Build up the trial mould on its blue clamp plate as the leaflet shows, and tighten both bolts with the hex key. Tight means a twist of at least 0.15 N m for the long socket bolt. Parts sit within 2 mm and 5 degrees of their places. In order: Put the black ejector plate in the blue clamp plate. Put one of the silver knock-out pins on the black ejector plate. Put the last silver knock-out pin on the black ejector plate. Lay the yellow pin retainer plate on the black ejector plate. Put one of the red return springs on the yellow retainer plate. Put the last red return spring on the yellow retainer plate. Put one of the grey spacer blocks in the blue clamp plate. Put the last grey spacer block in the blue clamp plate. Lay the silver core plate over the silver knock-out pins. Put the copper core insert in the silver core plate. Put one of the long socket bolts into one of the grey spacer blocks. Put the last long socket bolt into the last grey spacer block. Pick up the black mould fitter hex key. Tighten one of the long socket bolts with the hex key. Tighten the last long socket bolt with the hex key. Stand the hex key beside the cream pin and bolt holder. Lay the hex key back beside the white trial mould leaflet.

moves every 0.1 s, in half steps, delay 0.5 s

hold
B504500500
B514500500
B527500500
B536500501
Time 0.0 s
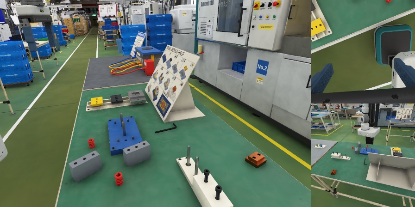C524 R402520422499600500498500400110e357435344

B538500501
B534500501
B525500501
hold
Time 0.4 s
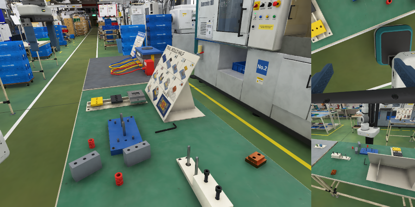C524 R407520422500600500498500400110e363435344

hold
hold
hold
hold
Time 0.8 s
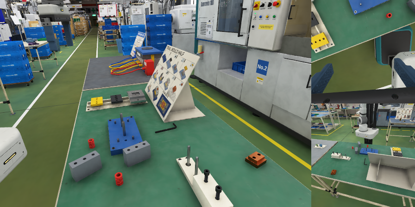C524 R421520421499600500498500400110e376435344

hold
R499502503 B500500500
R508510521500498500500
R516524544500494500500
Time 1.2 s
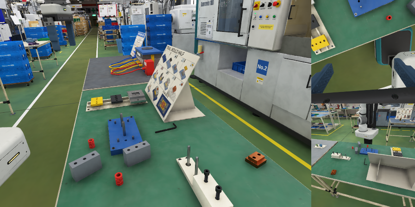C524 R422520421499600500498500400110e377435344

R523544566500492500500
R525562577500490500500
R526574578500490500500
R526576578502490499500
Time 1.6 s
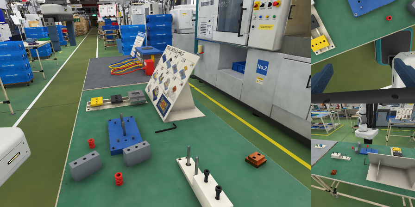C524 R422521423499600500498500400110e378435345

R527578576502490499500
R527576576502488499500
R527578576502490499500
R527580576502490499500
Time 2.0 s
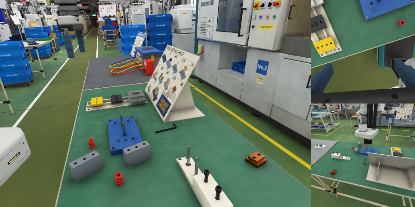C524 R427532437499600499505499400110e385440361

R525580574502490499500
R524580572500490500500
R524580572502490499500
R526582571502490499500
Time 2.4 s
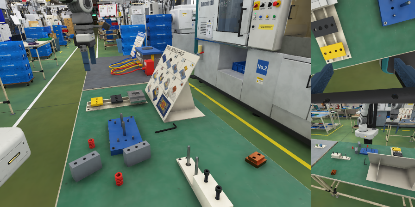C524 R432547452500600499512499401110e393449377

R525582569502490499500
R524584568502492499500
R521582563502492499500
R518576555502492499500
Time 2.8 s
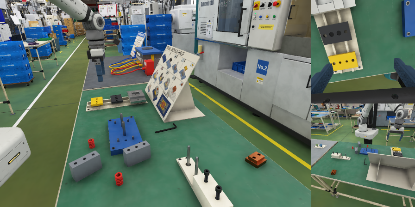C524 R437564466500600499519499402110e400462393

R513562539
R508546521
R503524508
hold
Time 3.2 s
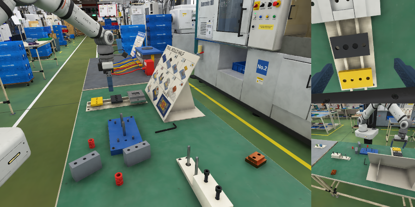C524 R442580480500600500525500403110e406479405

hold
hold
hold
hold
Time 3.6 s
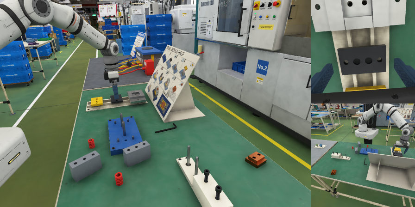C524 R443591485500600500527500404110e408488411

R500512500
R502526499
R502532499
R500524500
R497512499
R498504501
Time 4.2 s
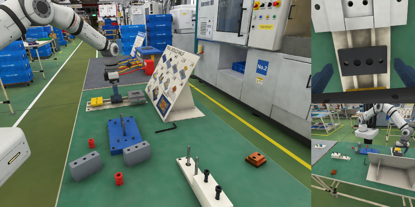C524 R443591485500600500527500404110e408488411

R500500500
R502500499500500500460
R500500500500500500460
R500498500500500500460
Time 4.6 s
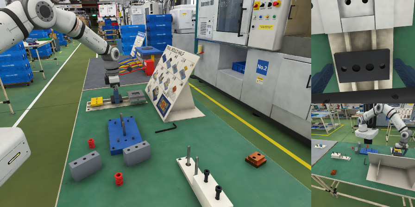C524 R443596485500600500527500404110e408491412

R500500500500500500460
R500500500500500500460
R500500500500500500490
R500500500500500500490
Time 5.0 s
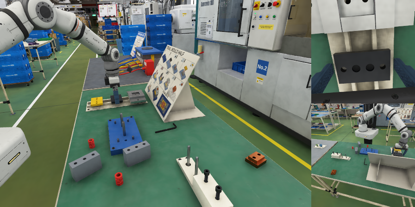C524 R443596485500600500527500404100e408491412

R500500500500500500490
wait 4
R503476486
R509456469
R518442439
R523448412
R529456396
R530460394
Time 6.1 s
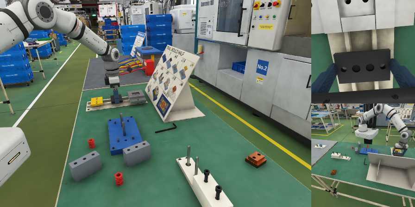C524 R443596485500600500527500404094e408490411

R530466394
R530468394
R529470392
R529472392
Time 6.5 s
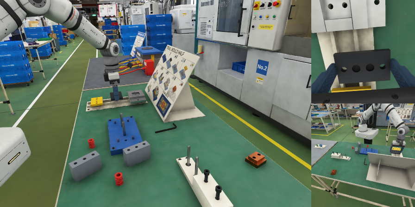C524 R447587472500600501527501404094e409475401

R529476392
R529476392
R530478391
R530482391499500498500
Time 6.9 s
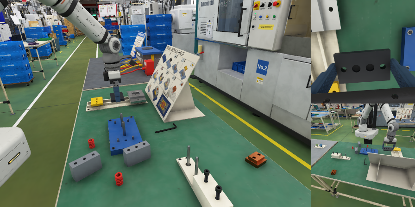C524 R453580451500600501527501404094e411463388

R529488396
R526496406
R518508432
R510518460
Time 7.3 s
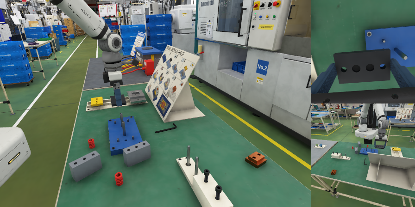C524 R459576429500600501527501404094e411455375

R505516485
hold
hold
hold
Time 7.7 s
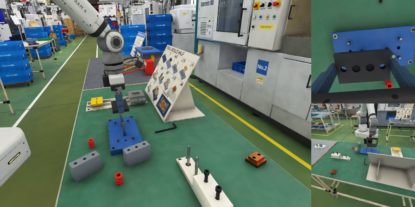C524 R464574409501600501527501404094e412451365

hold
R500500500
R501504502
R501508502
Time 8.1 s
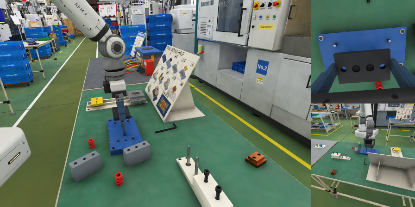C524 R465577406501600500527500404094e414451365

R501510502
R500510500
R500510500
R500508500
R500508500
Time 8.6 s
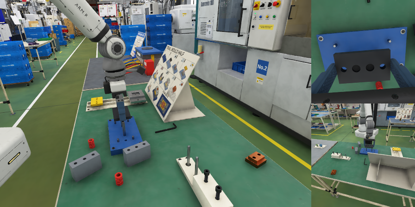C524 R466578406501600500527500404094e414452366

R498508501
R498510501
R500510500
R500510500
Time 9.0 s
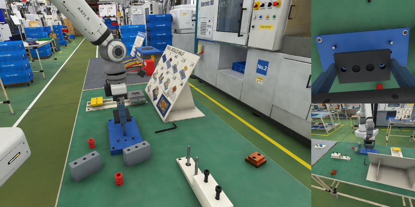C524 R466581406501600500527500404094e416453367

R500510500
R498510501
R498510501
R500508500
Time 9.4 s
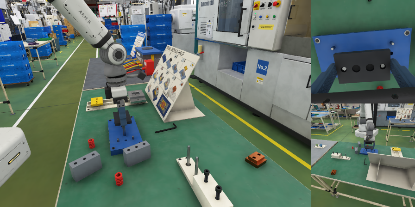C524 R466583406501600500527500404094e417454368

R500508500
R500510500
R498510501
R498510501
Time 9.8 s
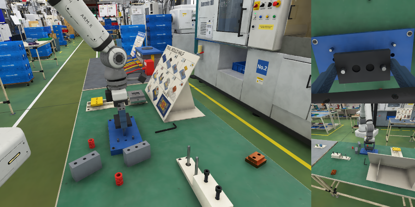C524 R466586406501600500527500404094e418456369

R500508500
R500510500
R500510500
R498510501
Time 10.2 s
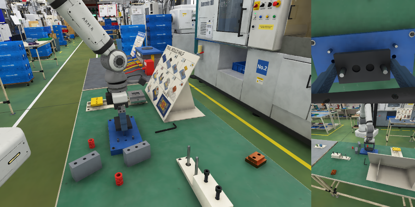C524 R466589406501600500527500404094e419457370

R498508501
R500508500
R500510500
R500510500
